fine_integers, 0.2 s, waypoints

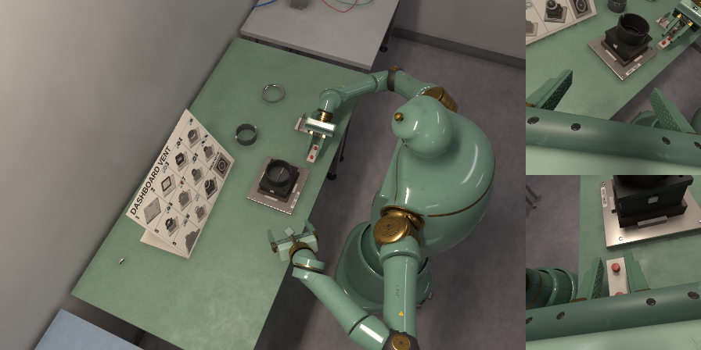R 426 -78 51, -2 82 -58, 100 2 0, 30. L 374 294 177, 52 -63 -57, -77 -64 0, 110. Base. Camera 201 756 1406, 23 -43 -87, -91 -40 -4
42643,-7783,5098,-16271,-16585,-8382,2982,37429,29434,17742,22492,-10503,11681,10982,0,0,0

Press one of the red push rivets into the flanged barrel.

42569,-7480,3756,-16280,-16569,-8408,2982,37384,29386,17775,22490,-10505,11688,10982,-3,-15,0
